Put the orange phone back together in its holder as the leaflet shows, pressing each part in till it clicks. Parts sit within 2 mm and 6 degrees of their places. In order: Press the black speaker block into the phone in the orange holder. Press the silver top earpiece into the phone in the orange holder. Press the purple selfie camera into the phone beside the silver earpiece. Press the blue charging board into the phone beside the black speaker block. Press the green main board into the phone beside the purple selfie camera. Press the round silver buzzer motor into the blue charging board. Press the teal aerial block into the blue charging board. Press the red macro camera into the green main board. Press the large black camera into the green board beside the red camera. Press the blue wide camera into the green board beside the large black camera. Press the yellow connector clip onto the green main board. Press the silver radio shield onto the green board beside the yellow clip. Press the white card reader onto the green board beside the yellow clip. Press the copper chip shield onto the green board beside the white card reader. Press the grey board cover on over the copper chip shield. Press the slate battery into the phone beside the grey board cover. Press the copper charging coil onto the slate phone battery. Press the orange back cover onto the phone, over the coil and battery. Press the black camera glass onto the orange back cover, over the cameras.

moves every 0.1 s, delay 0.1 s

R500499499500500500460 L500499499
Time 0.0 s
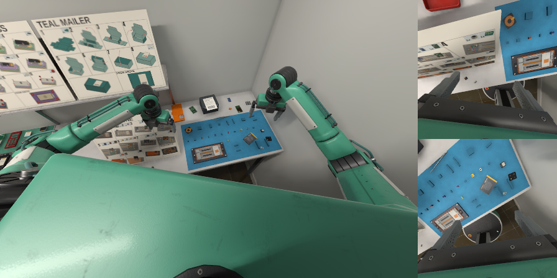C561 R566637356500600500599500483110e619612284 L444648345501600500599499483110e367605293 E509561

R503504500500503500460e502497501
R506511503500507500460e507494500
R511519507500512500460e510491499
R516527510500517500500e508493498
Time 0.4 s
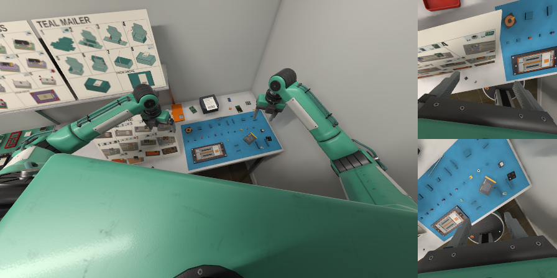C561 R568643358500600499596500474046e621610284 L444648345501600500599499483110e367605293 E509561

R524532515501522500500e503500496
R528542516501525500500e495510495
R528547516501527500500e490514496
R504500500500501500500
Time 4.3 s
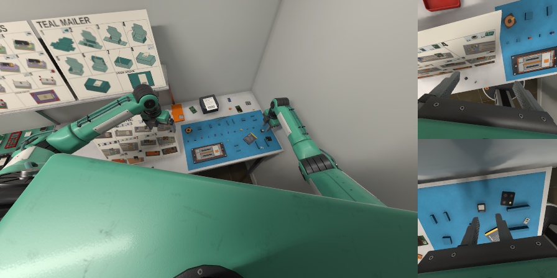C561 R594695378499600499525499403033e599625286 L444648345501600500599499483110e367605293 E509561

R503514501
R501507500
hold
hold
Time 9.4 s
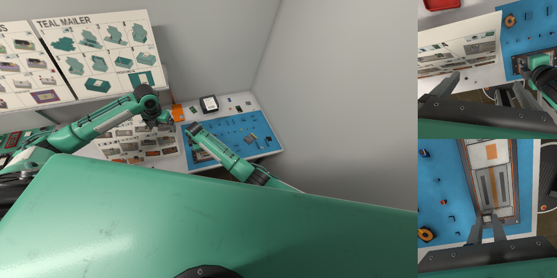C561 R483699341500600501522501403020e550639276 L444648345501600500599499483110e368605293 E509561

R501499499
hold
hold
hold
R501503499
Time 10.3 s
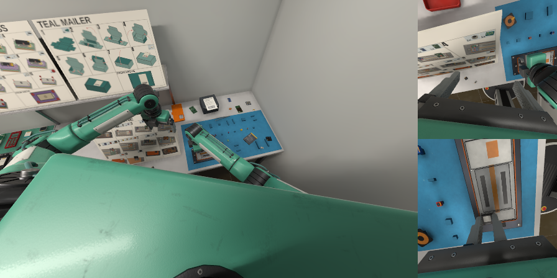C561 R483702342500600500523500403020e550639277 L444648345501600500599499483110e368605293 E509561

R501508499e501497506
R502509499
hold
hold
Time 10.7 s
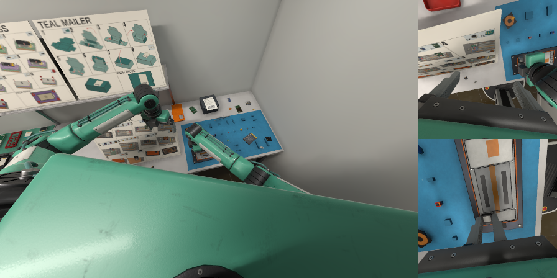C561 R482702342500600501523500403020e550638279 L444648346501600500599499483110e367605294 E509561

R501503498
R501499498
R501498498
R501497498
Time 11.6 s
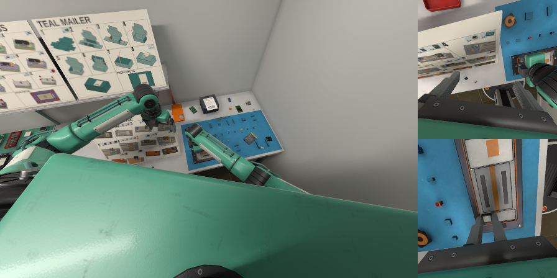C561 R483702341500600501523500403020e551638277 L444648345501600500599499483110e368605293 E509561

R500496498 L500498497
R501491498 L497495492
R502483498500499500500 L493491485
R509474492501495500500 L487485473500499500500
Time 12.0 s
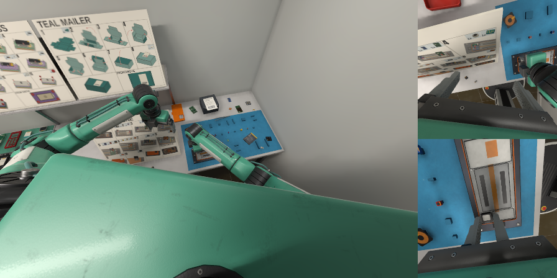C561 R483700341500600500523500403025e551638277 L443647344501600500599499483110e366604292 E509561

R517467485503490500500e527504497 L483480464
R525462479504486500500e538505496 L482478463
R530460475505483500500e542503495 L484480466
R532460473505481500500 L488485474500499500500
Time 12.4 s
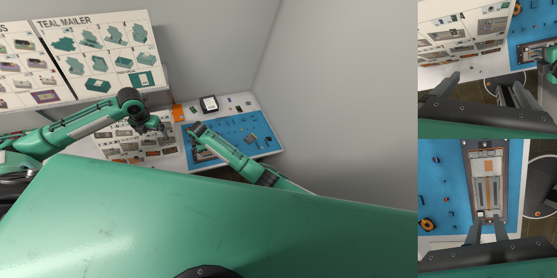C561 R491684335499600506539506408025e568641275 L435638329501600500599499484110e354590281 E509561

R532460474504481500500 L492490483
R531460474504481500500 L496495491
R531460474505481501500
R531460473504481502500e542490497
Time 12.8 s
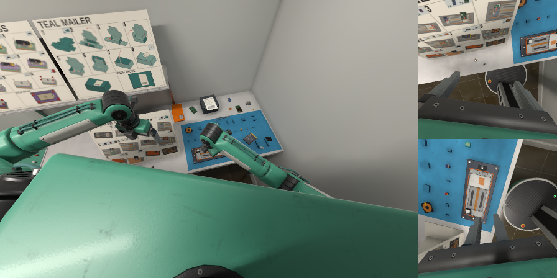C561 R503669325497599512561512422025e582640273 L432635323501600501599499485110e350584278 E509561

R530460474504482502500e540488499
R527465477503484502500e534488498
R521473481502487502500e531484503
R515480486502491501500e528481509
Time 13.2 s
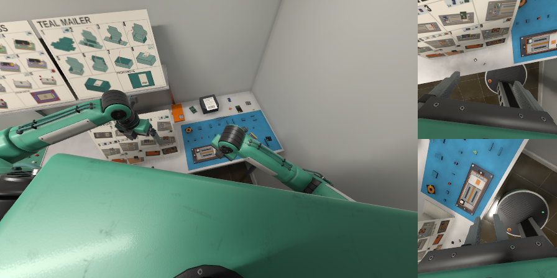C561 R516650313488598518581520444025e603634271 L432635323501600500599499485110e350584278 E509561

R510486490501494501500e519486507
R506492495
R503498498500499500500
hold
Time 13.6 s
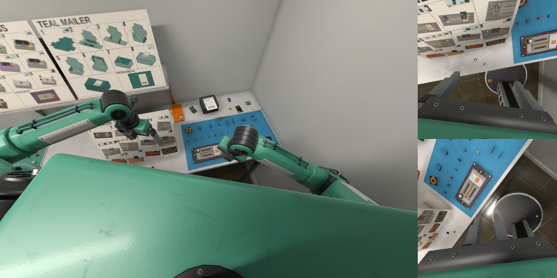C561 R520645310486597518584521451025e608630272 L432635323501600500599499485110e350584278 E509561

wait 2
R501499499
L502499498
hold
L502498498
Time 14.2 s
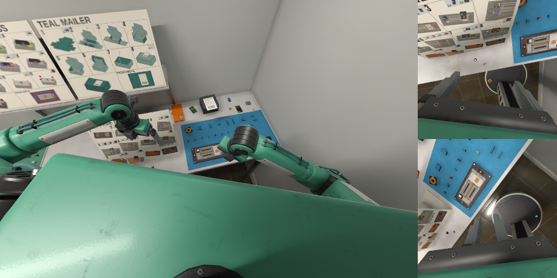C561 R520645310486597518585521451025e608630273 L432635323501600500599499485110e350584278 E509561

hold
hold
hold
B501502504
B505510515
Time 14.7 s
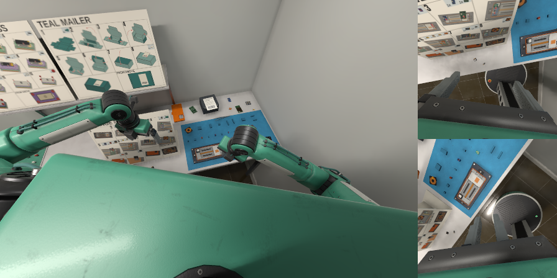C561 R520645310486597518585521451025e608630273 L432635323501600500599499485110e350585278 E509561

B509521530
B513531544
B516538555
R496499500 L495501500 B518544563
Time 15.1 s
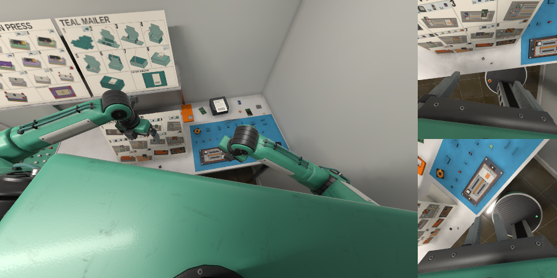C561 R519646310486597518584522451025e603630277 L431634323501600500599499485110e345585277 E509561

L499500498500500500500 B519547567
B518547568
B517544564
B516539556
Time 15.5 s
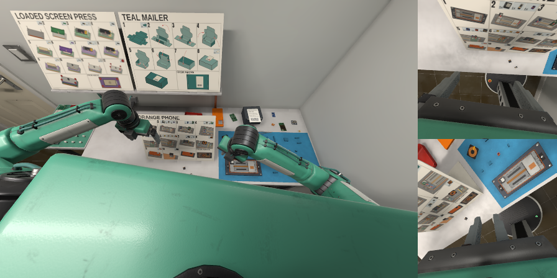C561 R520645309486597518585521451025e608630272 L432635322501600500599499485110e350585278 E509561

B513531545
B509521532
B504510515
hold
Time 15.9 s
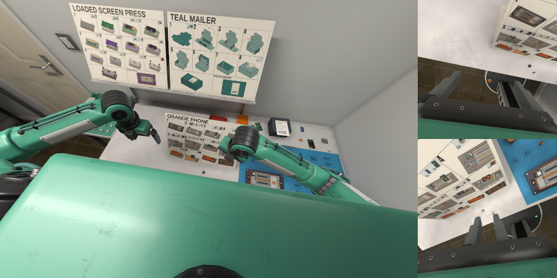C561 R521645309487597518585521451025e610630271 L433635322501600500599499485110e352585278 E509561

hold
hold
hold
hold
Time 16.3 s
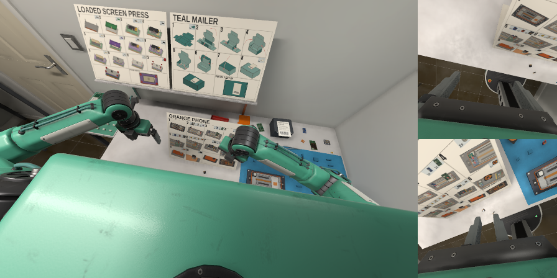C561 R520645310486597518584521451025e607630273 L432634323501600500599499484110e349585279 E509561

L499499499
hold
hold
hold
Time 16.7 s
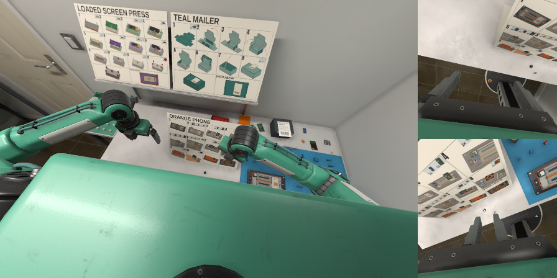C561 R520645310486597518585521451025e608630272 L432635323501600500599499485110e350585278 E509561

hold
R500502499 L500502499
R500507499e500507501 L500507499e501509501
R501513499e500515501 L501513499e501516501
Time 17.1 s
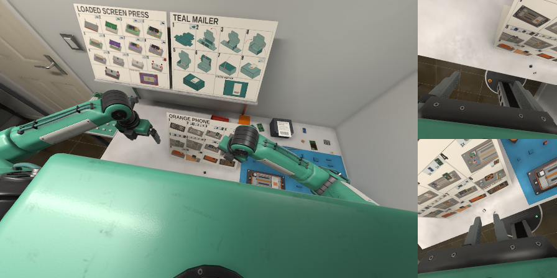C561 R520646310486597518585521451025e608631272 L432635323501600500599499485110e350586278 E509560

R501518499e500520500 L501518499e501521501
R501523499e501520498 L501522499e501522500
R501524498e501520498 L501523498e501522500
R501520498e501520500 L501520498e501521500
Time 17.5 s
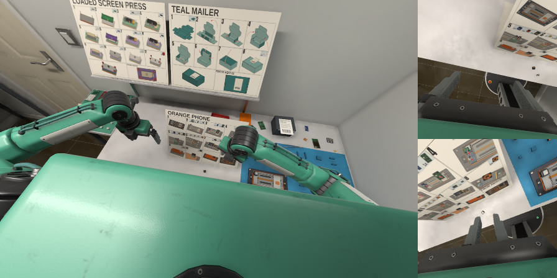C561 R520647310486597518585521451025e608630272 L432636323501600500599499485110e350585278 E509561

R501518499e500520501 L501518499e501521501
R501519499e500520501 L501518499e501521501
R500521499e500521500 L501521499e501522500
R501519499e500520501 L501519499e501522500
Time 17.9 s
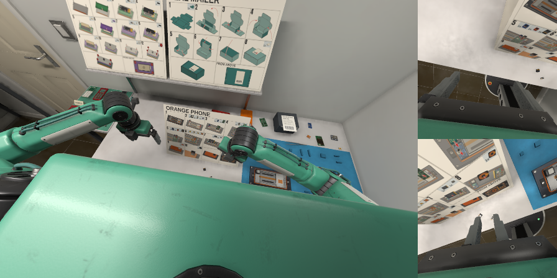C561 R520647310486597518585521451025e608630272 L432636323501600500599499485110e350585278 E509561

R501519499e500520500 L500519499e501522501
R501519499e500520500 L500519499e500521501
R500519499e500520501 L501518499e501521501
R500519499e500520501 L501518499e501521501
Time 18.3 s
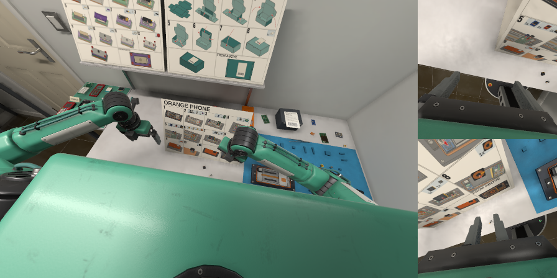C561 R520647310486597518585521451025e608630272 L432636323501600500599499485110e350585278 E509561

R501520499e500520500 L501519499e501521501
R501517499e500519501 L501517499e500520501
R501511499e499517504 L501511499e500518502
R501505499e499510503 L501505498e500511501
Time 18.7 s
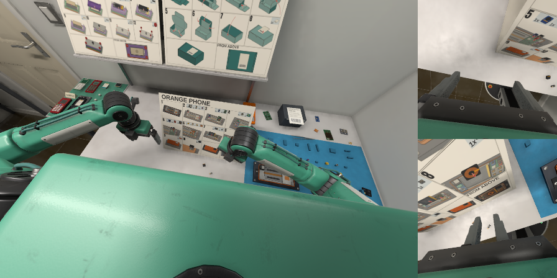C561 R520647310486597518585521451025e608630272 L432636323501600500599499485110e350585278 E509561

hold
hold
R501500498
hold
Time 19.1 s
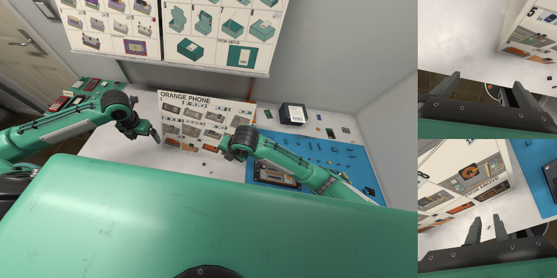C561 R520645310486597518585521451025e608630273 L432634323501600500599499485110e350585279 E509561

hold
L500499499 E487498
E460494
E426489
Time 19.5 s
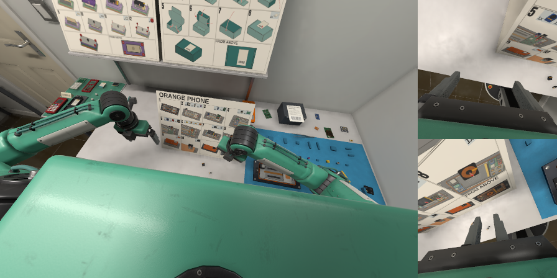C560 R518645310486597518586521453025e607630275 L429635321501600500599499487110e349585274 E508560

E395485
E375482
E370482
E381483
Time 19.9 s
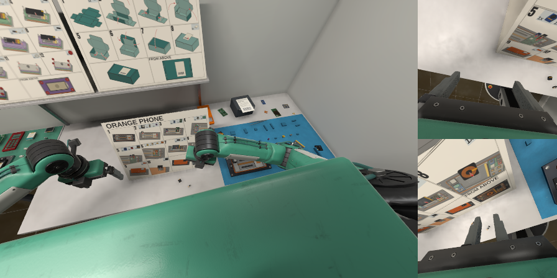C557 R482647309479597510598521496025e577631317 L398636280501600500595499532110e346586203 E482557

E406487
E441492
hold
hold
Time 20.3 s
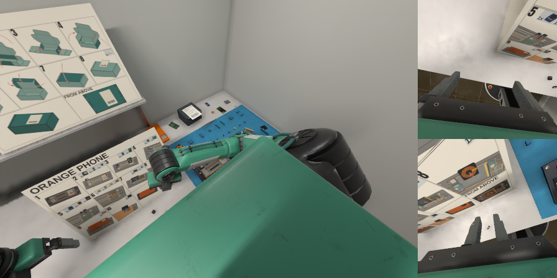C553 R454648296477597501592521533025e539632339 L387637236501600501575499566110e368587145 E459553

hold
hold
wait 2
R501502495500494499503
R500506489500488497500e489491509
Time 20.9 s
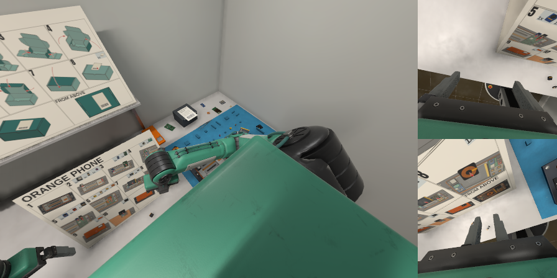C553 R452648295477597501591521535025e537632340 L387637234501600501574499567110e370587142 E458553

R499510482501480495500e480485514
R499513476501473493500e475488508
R499515473502469492500e472493500
R499516473503467492500e468492499
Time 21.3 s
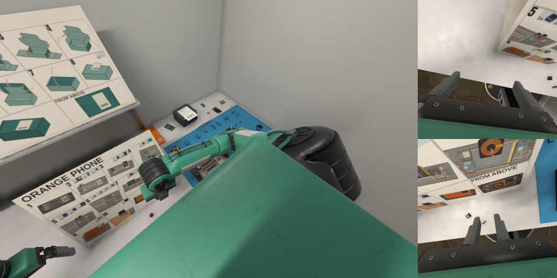C553 R452652287485599496578514561028e529628343 L387637234501600501574499567110e370587142 E458553

R499516475504469493500e464483505
R499516478504473495500e466484503
R500514486503482496500e479493498
R501512492501490498500
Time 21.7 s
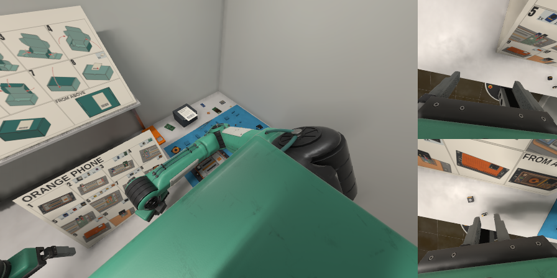C553 R451660276497600499543502590028e514622344 L387637234501600501574499567110e370587142 E458553

R502507497500496499500
R502501499500499500500
R501499499
hold
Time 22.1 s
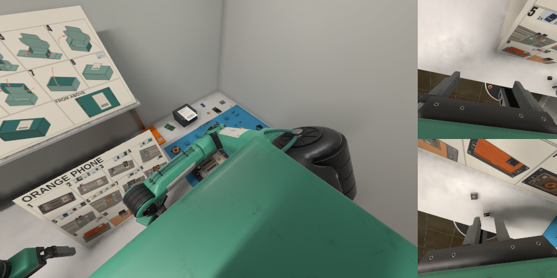C553 R451663274500600500535500594028e512622343 L387637234501600501574499567110e370587142 E458553

hold
hold
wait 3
R501506499
R500513499
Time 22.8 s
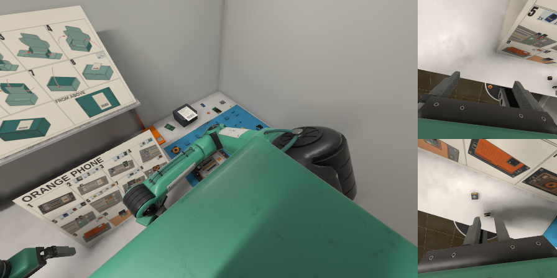C553 R450663274499600500535500594028e512623343 L387637234501600501574499567110e370587142 E458553

R501514500
R501512500
R501511500
R501509500500499500500
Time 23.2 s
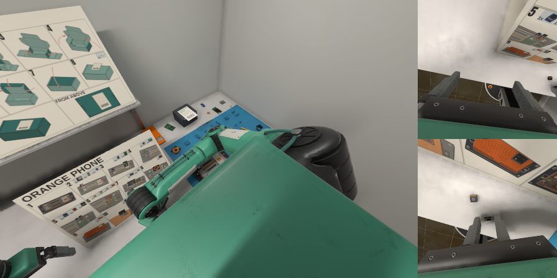C553 R450669273499600500535500594028e513624342 L387637234501600501574499567110e370587142 E458553

R501505500
hold
hold
hold
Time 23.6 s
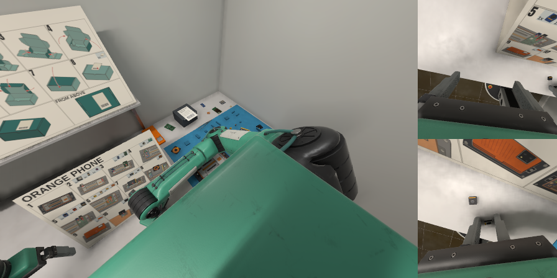C553 R450672274500600500534500594028e514625341 L387637234501600501574499567110e370587142 E458553

R502498500
hold
hold
R501499500500500501472
hold
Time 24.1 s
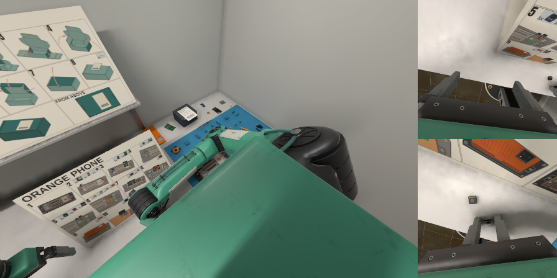C553 R450672274500600500534500594028e514625341 L387637234501600501574499567110e370587142 E458553

hold
hold
R501498500
R501491500
R503482502
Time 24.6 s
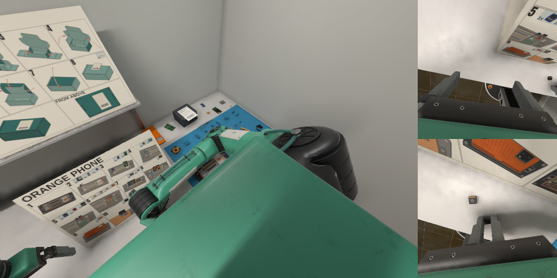C553 R450671274499600500534501594015e514625341 L387637234501600501574499567110e370587142 E458553

R511476510500496500500
R521474521500491500500
R532481531500486500500e530476532
R540491538500483499500e544473535
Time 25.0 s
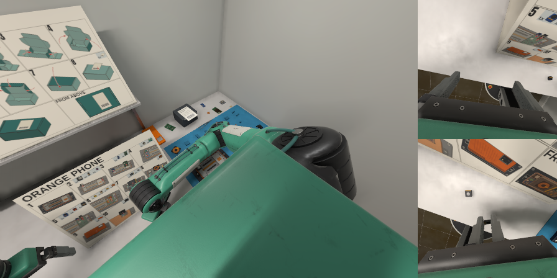C553 R457661280498600500525501597015e522617351 L387637234501600501574499567110e370587143 E458553

R543497541500482499500e553472532
R543499542500482499500e558470528
R543500542500482500500e562467523
R543500541500482500500
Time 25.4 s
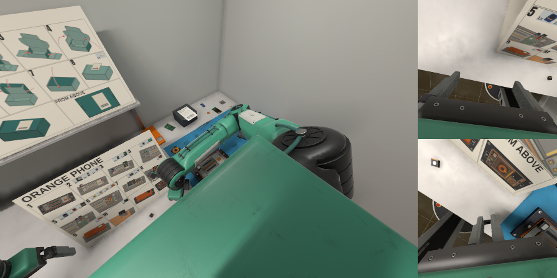C553 R473660296499600500500500600015e540608361 L387637234501600501574499567110e370587142 E458553

R544500542500482500500 L501499500
R543500542500482499500
R543500542500482500500
R543499542500482500500
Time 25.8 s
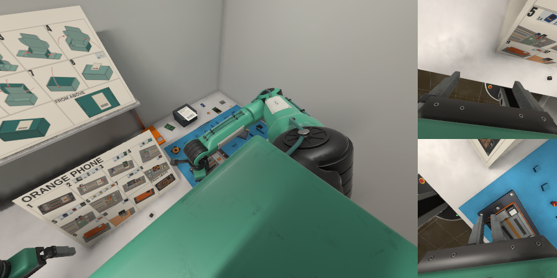C553 R491660314500600499473501596015e568592365 L387637234501600501574499567110e370587142 E458553

R543500541500482500500
R541501540501482500500
R536503535501484500500
R529506528500487500500
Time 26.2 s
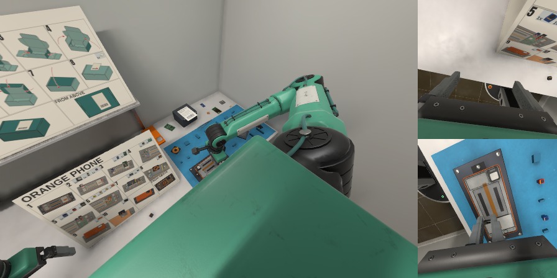C553 R512660335499600499445500583015e598573358 L387637234501600501574499567110e370587142 E458553

R519510518500492500500
R510511509501496500500
R504507503
hold
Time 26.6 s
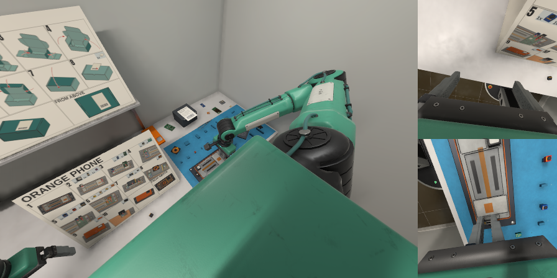C553 R518664342499600499436500577015e602571355 L387637234501600501574499567110e370587142 E458553

R500500499500500500500
hold
hold
R500503499
R500506498500499500500
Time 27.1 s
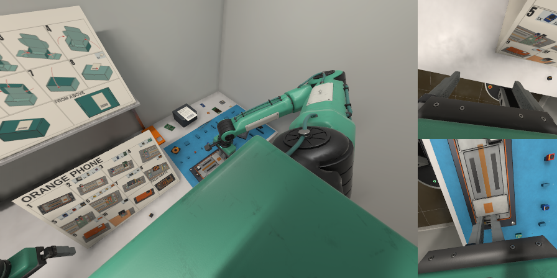C553 R519665342499600500436500577015e602571355 L387637234500600501574499567110e370587142 E458553

R500507498
R500506499
R500507499
R500509499
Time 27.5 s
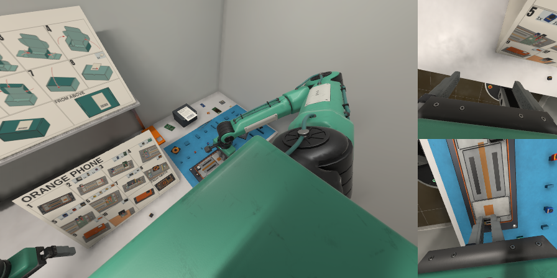C553 R518668342500600500435500576015e601572356 L387637234500600501574499567110e370587142 E458553

hold
hold
hold
hold
R500505499
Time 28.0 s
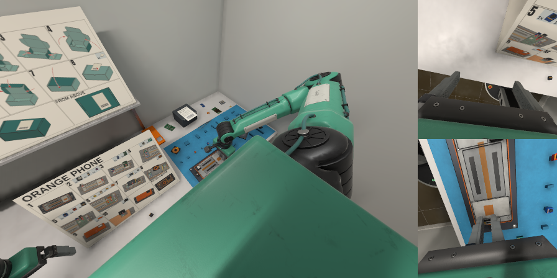C553 R518668342500600500435500576015e601573357 L387637234501600501574499567110e370587143 E458553

R500500499
R500499499
R500498499
hold
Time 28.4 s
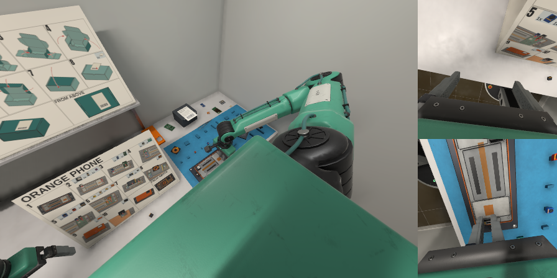C553 R519668342500600499435500576015e601572356 L387637234500600501574499567110e370587142 E458553

hold
hold
R500496499
R500494499
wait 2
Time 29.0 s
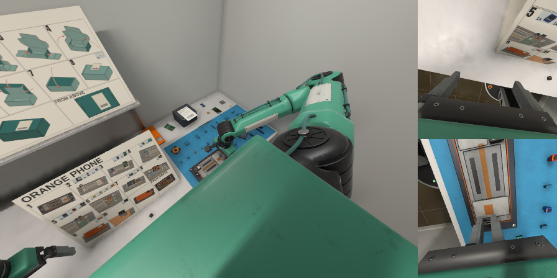C553 R518666342499600499435500576015e602572355 L387637234500600501574499567110e370587142 E458553

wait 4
R500499499
hold
hold
hold
R500502499
R500505499
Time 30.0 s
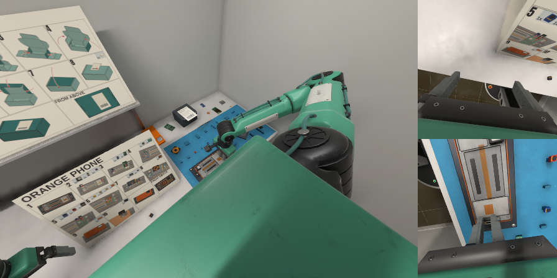C553 R518666342499600500435500576015e602572355 L387637234500600501574499567110e370587142 E458553

R501506499e496500503
R500506499
R500509499
R500512499
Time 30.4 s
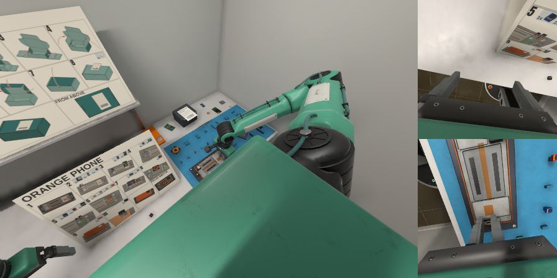C553 R518668342500600500435500576015e601572357 L387637234500600501574499567110e370587143 E458553

hold
R500511499
hold
hold
R500505499
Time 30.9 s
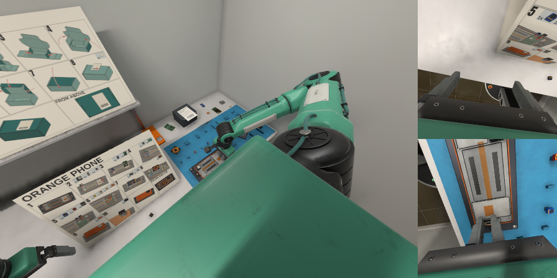C553 R518668342500600500435500576015e600572357 L387637235501600501574499567110e370587143 E458553

R500501499
R500499499
hold
hold
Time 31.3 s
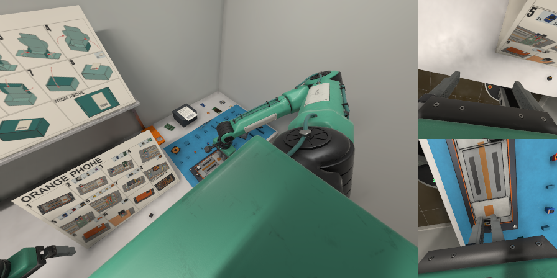C553 R518668342500600499435500576015e601572356 L387637234501600501574499567110e370587142 E458553

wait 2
R499498499500500501510
R499498499500500501505
R500499499500500500500
R501500499
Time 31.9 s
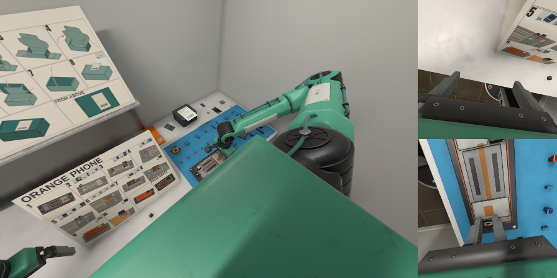C553 R518668342499600499435500576020e601572356 L387637234500600501574499567110e370587142 E458553

R501495499
R501487499
R500484505500507500500
R499485515500518500500
